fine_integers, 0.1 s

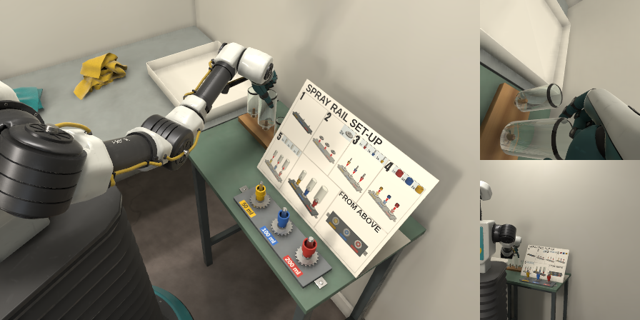R 710 -106 926, 31 -28 -91, 66 75 0, 35, tips 15 13 124, 15 83 126, 7 43 74, -10 40 66, -21 40 59. Base. Camera -96 -582 1631, 56 40 -72, 58 -81 0
70985,-10581,92601,9635,25562,-2107,3480,1490,1329,12409,1482,8269,12558,650,4349,7396,-975,4044,6600,-2108,3958,5906,0,0,0

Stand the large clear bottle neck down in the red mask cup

70986,-10573,92607,9634,25563,-2106,1729,1574,2375,12321,1571,7114,12463,650,4349,7196,-975,4044,6350,-2108,3958,5706,5,-5,-1
